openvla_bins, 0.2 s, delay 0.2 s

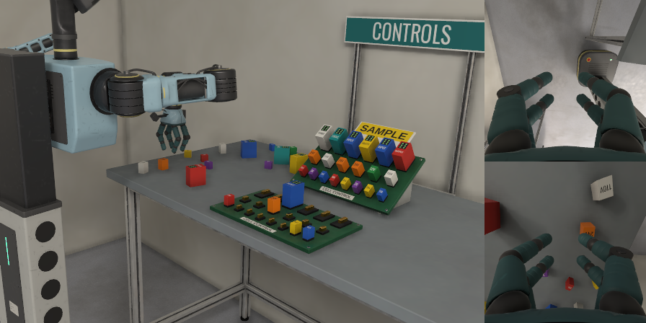R -236 -50 1739, -3 96 27, -75 -20 63, 35, tips 19 -25 131, 19 25 131, -19 25 131, -19 -25 131. L -619 -231 1845, -3 96 28, 77 20 -60, 34, tips 19 25 131, 19 -25 131, -19 -25 131, -19 25 131. Base. Camera 541, 2 -96 -28

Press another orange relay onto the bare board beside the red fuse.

126 134 133 128 128 128 79 128 128 128 128 128 128 128 128 128 128 128 128 128 128 128 128 128 128 79 128 128 128 128 128 128 128 128 128 128 128 128 128 128 128
